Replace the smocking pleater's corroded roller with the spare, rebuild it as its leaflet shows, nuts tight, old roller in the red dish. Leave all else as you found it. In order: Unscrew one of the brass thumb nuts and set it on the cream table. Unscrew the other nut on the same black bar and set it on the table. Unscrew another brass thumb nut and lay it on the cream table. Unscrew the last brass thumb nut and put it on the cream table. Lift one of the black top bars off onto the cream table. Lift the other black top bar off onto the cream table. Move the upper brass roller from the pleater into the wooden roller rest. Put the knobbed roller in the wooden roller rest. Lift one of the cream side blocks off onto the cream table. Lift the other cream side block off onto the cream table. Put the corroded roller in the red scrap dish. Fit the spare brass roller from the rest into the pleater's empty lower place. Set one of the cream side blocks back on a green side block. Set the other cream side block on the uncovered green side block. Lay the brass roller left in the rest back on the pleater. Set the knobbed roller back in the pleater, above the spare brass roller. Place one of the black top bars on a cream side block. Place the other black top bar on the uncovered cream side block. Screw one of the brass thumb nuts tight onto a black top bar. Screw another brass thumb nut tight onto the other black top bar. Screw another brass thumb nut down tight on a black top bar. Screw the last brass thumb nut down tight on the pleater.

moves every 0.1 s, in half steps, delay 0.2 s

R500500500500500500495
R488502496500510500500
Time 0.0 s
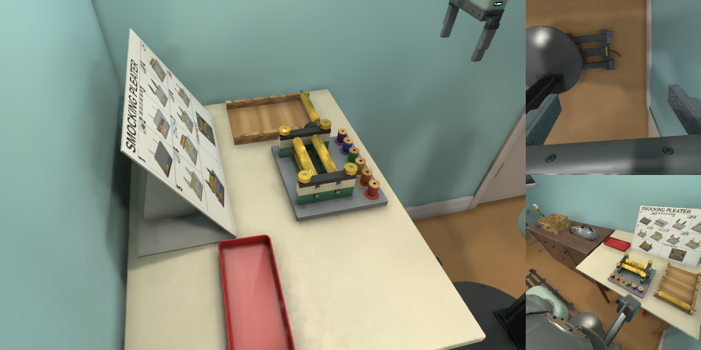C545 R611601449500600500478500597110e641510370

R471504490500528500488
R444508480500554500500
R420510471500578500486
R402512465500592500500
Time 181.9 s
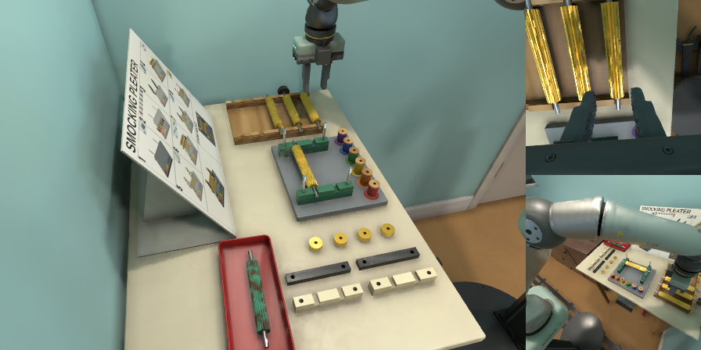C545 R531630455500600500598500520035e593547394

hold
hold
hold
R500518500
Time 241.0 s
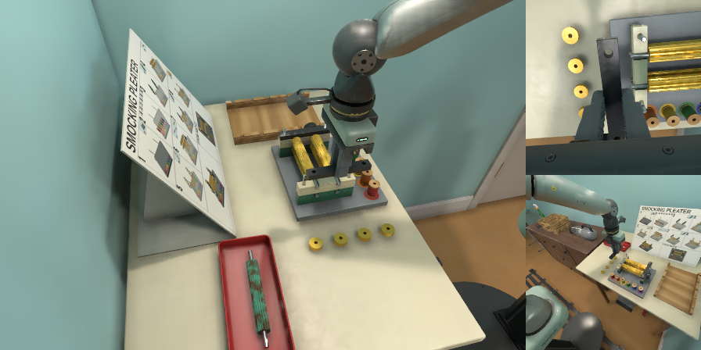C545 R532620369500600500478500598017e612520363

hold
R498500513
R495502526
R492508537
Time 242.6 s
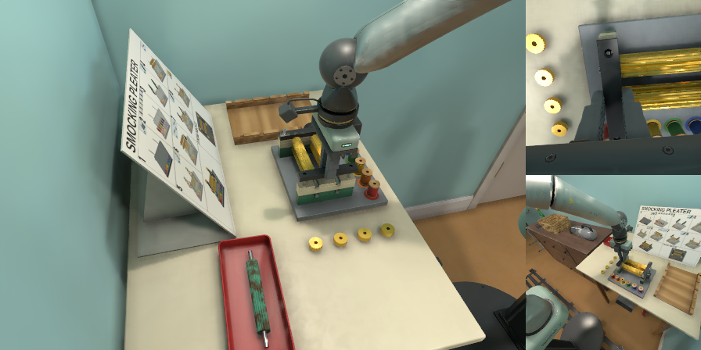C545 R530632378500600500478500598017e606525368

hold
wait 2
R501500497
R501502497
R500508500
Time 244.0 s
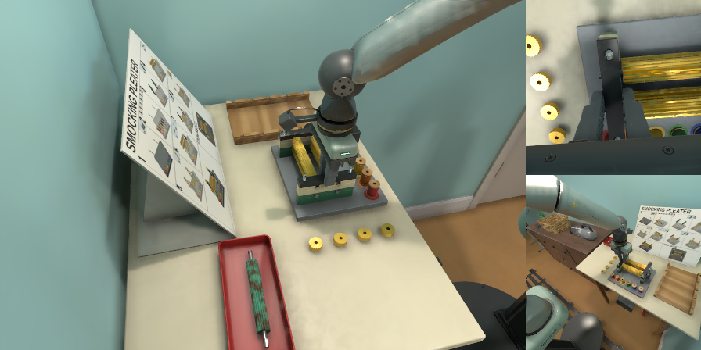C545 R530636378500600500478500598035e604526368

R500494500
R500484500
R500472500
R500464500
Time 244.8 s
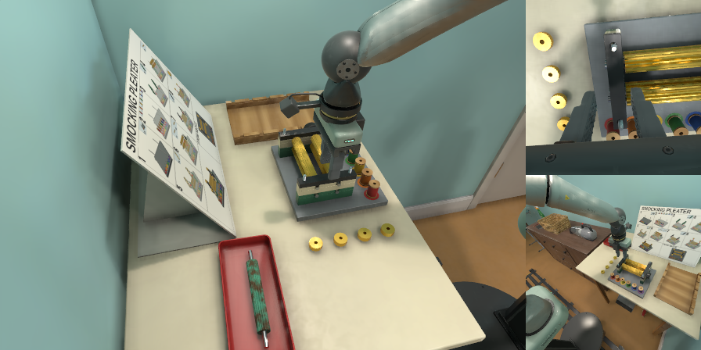C545 R532624372500600500478500598035e610522365

R519554414
R516572432
R510570454
R505550469
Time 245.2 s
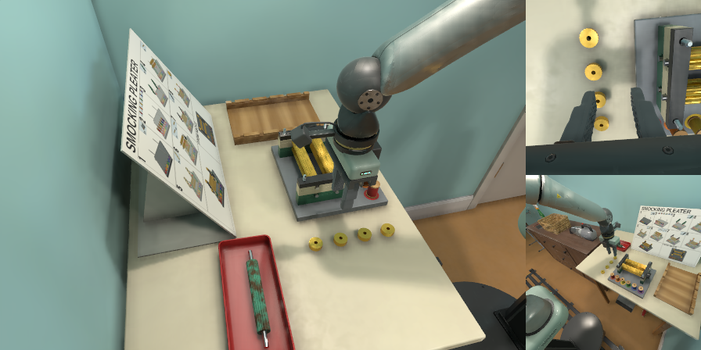C545 R535634357500600500478500598035e608522359

R504528484
hold
R502502499
R500500500
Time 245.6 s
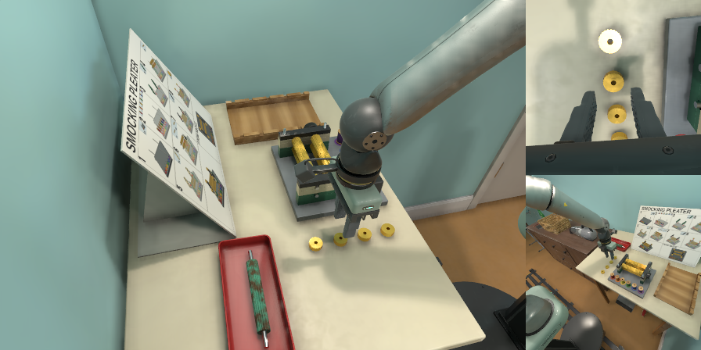C545 R536641353500600500478500598035e605524357

hold
R500510500
R500526500
R498542501
R498548501
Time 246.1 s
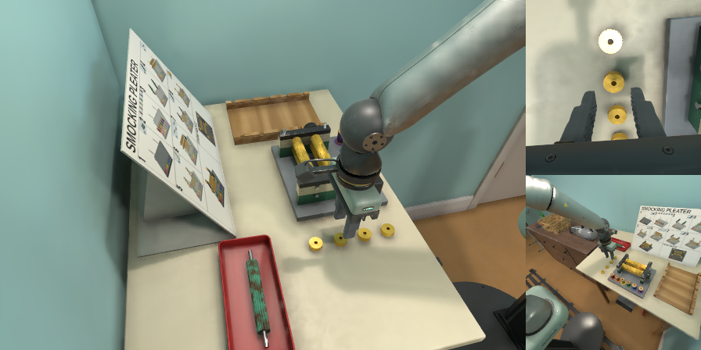C545 R536644353500600500478500598035e603525357

R500544500
R500530500
R500516500500500500496
R499506498
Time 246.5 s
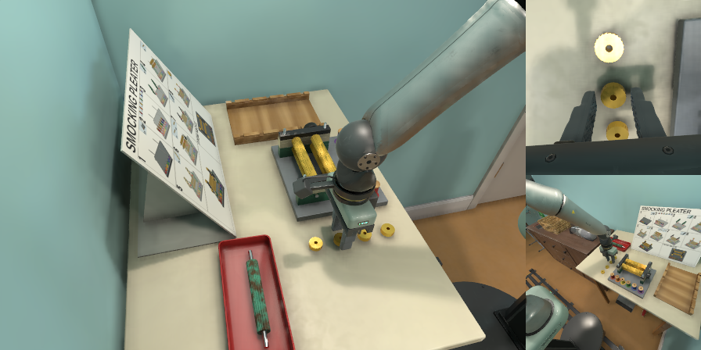C545 R536652353500600500478500598035e598529357

R499502498500500500469
R500500500
hold
hold
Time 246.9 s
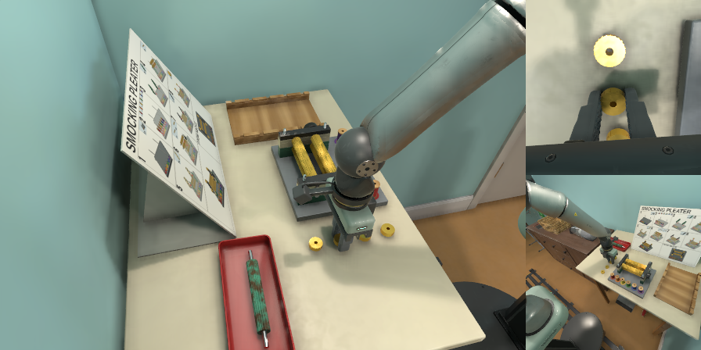C545 R536654353500600500478500598023e598530357

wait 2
R500478500
R499454503500494500500
R496434509498466501500
R491422520500436500500
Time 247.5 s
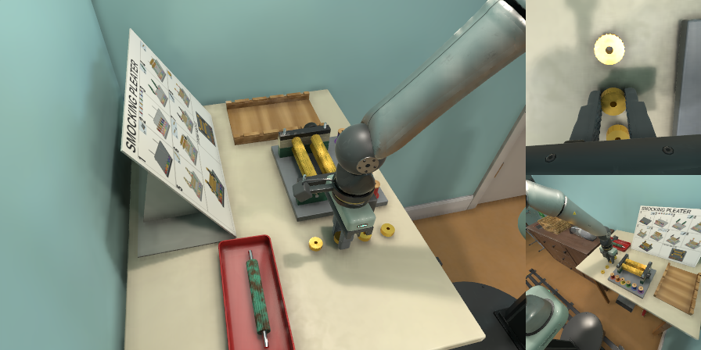C545 R536647353500600500473500596023e601527358

R487414536500416500500
R479412547500408500500
R474426562500406500500
R470444571500404500500
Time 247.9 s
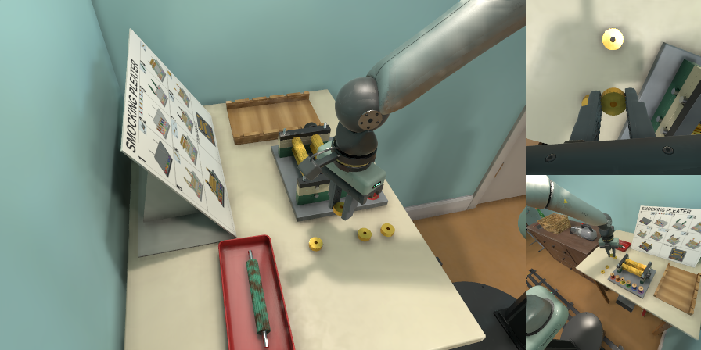C545 R533631360500600500427500568023e608523365

R465466582500404500500e494518560
R461480591500406500500
R458490597500406500500
R456494598501404502500
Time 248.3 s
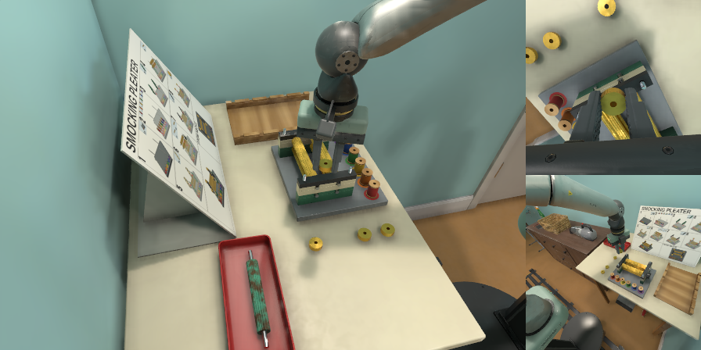C545 R524621380500600500400500493023e608526377

R457494600501404502500
R458494597500406500500
R462496585500418500500
R471496569498434501500
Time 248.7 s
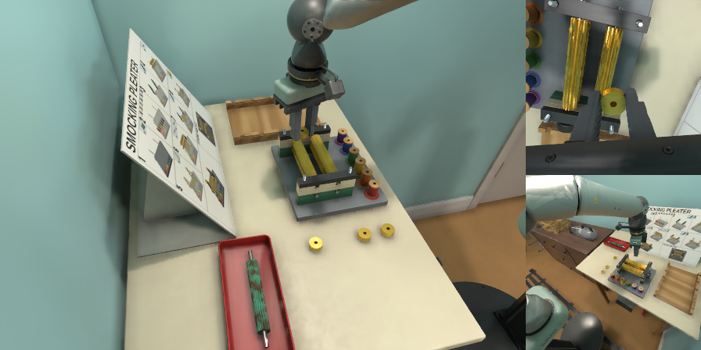C545 R515620402501600500429500430023e602536391

R481496546501454502500
R488498530501470502500
R491500517500482500500
R496500512500490500500
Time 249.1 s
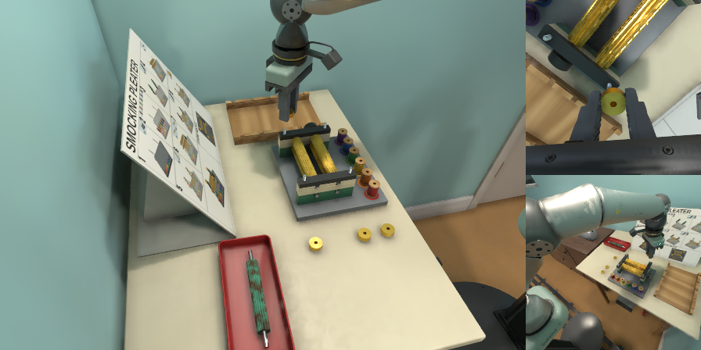C545 R511619411500600500453500412023e599543398

R498500504
hold
R500500500500500500500
hold
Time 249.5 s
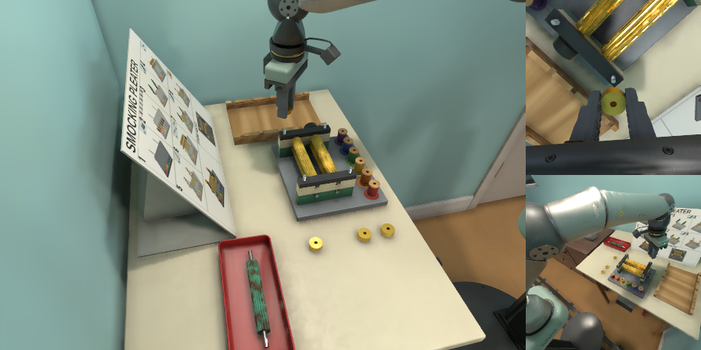C545 R510619412500600500457500410023e598544399

R500502500
R499514498
R502528499
R502536499
R502534499
R500526500
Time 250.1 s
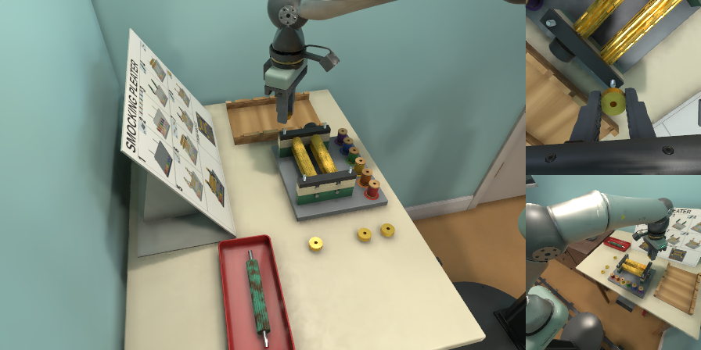C545 R510625412500600500457500410023e598546399

R500518500
R500516500
R500516500
R500516500
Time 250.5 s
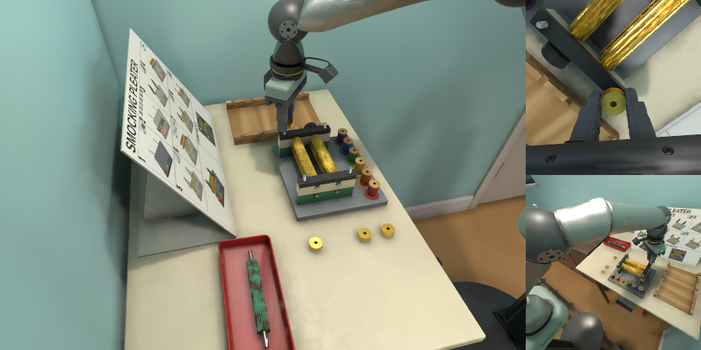C545 R511629412500600500457500410023e597547400

R500514500
hold
hold
R501502497500548500500
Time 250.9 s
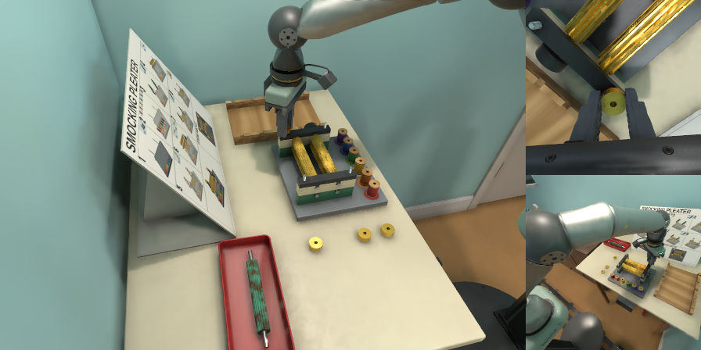C545 R510632412500600500457500410023e597548400

R501502497500598500500
R499502498500618500500
R499502498500620500500
R499502498500618500500
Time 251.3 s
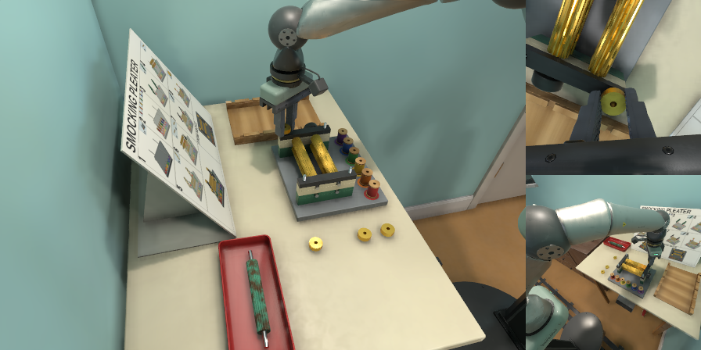C545 R510632412500600500414500449023e595546396

R499502498500618500500
R499502498499618498500
R499502498500618500500
R499502498500618500500
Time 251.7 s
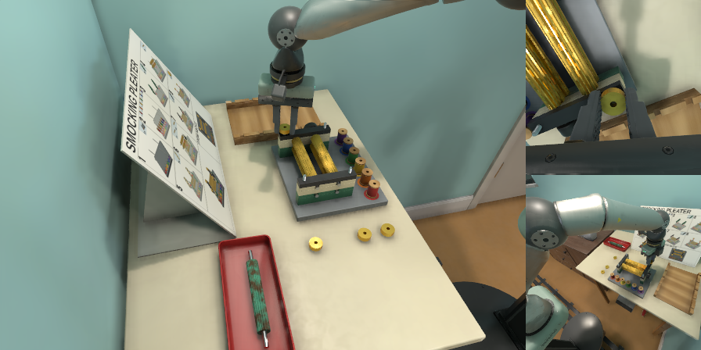C545 R510632412500600500406500535023e593544390

R499502498500618500500
R499502498500618500500
R499502498498618501500
R500502500500618500500
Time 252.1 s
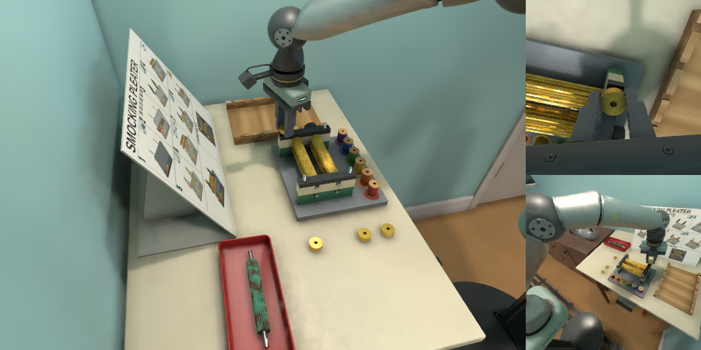C545 R510632412500600500469500595023e591543384

R500502500500618500500e491502482
R500502500498618501500
R500502500498618501500
R500502500500618500500
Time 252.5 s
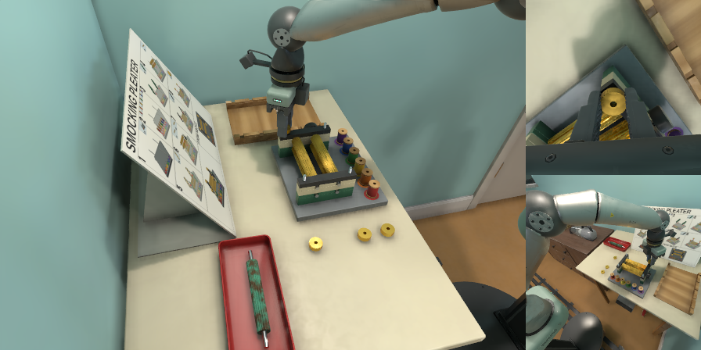C545 R510632412500600500555500583023e589543379

R500502500500618500500
R500502500500618500500
R500502500500618500500
R502502499500618500500
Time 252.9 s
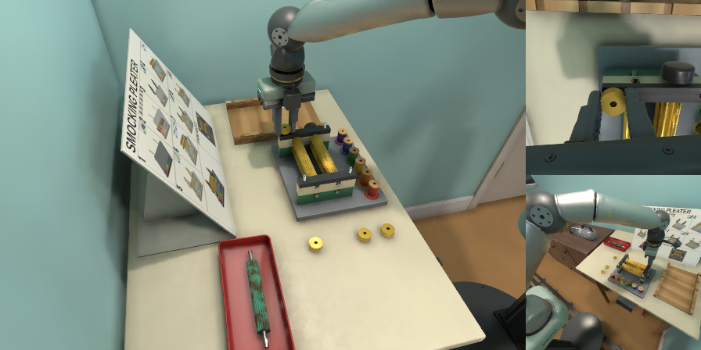C545 R510632412500600500600500509023e586544373

R502502499500618500500
R502502499500618500500
R502502499500618500500
R502502499500618500500
